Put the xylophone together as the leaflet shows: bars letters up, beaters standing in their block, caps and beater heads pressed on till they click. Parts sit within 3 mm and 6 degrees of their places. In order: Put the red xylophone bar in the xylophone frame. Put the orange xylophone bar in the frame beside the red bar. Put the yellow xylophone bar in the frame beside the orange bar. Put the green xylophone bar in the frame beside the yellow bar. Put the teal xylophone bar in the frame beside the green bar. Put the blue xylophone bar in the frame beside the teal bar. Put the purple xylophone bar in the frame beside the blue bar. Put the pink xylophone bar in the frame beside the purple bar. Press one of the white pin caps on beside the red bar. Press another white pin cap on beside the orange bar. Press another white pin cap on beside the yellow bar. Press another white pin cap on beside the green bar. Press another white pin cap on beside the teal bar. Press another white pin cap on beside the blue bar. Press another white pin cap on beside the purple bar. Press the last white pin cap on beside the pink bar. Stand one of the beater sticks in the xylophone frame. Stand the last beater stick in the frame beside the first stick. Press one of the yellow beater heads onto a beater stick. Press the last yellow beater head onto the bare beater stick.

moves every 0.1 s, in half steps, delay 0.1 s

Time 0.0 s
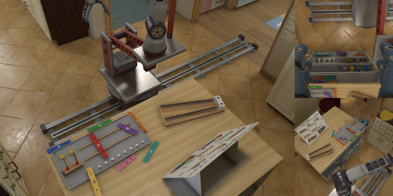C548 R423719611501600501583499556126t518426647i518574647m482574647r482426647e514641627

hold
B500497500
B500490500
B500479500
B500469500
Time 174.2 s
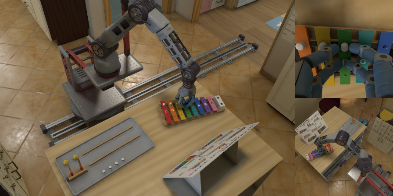C548 R554787495500600500597500524023t518481646i518520646m482513646r482486646e493666537

Ri500501500
Rt501500500i500498500m500502500
R491488493500502500500i500497500r500499500
R473470476500506500500
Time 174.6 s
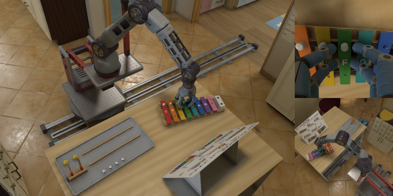C548 R554787495500600500597500524028t518479646i518523646m482520647r482480646e492665537

R450466453500520500500
R427478431500538500500
R410490419500552500500
R407498415500562500500
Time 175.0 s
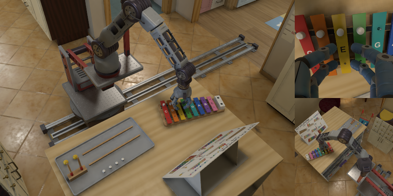C548 R542781484501600500600499504025t519480646i518521647m482520647r482480646e483662532

R409500413500572500500
R407500415500578500500
R407500415502582500500
R409500415502584502500
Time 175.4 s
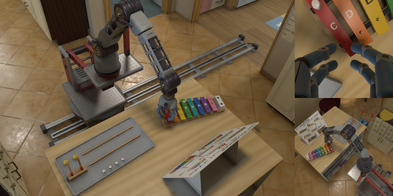C548 R519781463501600500583499444025t519480646i518521647m482520647r482480646e474662524

R409500415500586502500
R409500415500586500500
R407500415500586500500
R407502415500584502500
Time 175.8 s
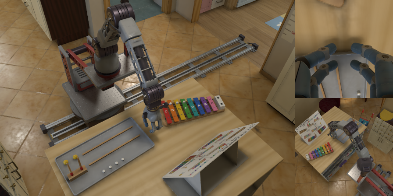C548 R502781446501600501539500408025t519480646i518521647m482520647r482480646e465665514

R409502415500578502500
R409502415500572500500
R408502417498566500500
R412508419498556502500
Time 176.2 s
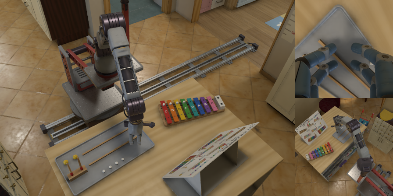C548 R482781428501600501482501402025t519480646i518521647m482520647r482480646e457671504

R425516431500542502500
R445524448500526500500
R466520469498512500500
R486512486
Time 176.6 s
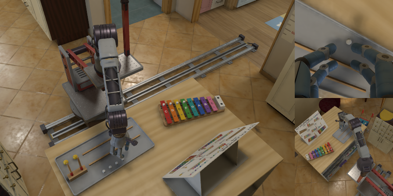C548 R467785414500600501456501410025t519480646i518521647m482520647r482480646e451678495

hold
hold
hold
R502510502t500502500i500497500m500498500r500502500
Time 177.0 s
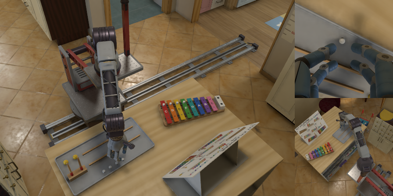C548 R466786413500600500456500410025t519480646i518521647m482520647r482480646e451678495

R501518504t500504499i500492498m500492498r500508498
R501526504t500500501i500499500m500499500r500501500
R502528502t500501500i500497499m500497499r500502499
R502530502t500508497i500488496m500488496r500511496
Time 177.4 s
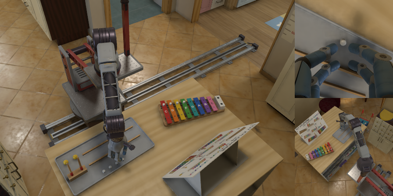C548 R466792414500600500456500410018t519482646i518516646m482516646r482484645e452680494

R500526500t500501500i500501501m500502501r500499501
R500522500
R500520500
R500512500
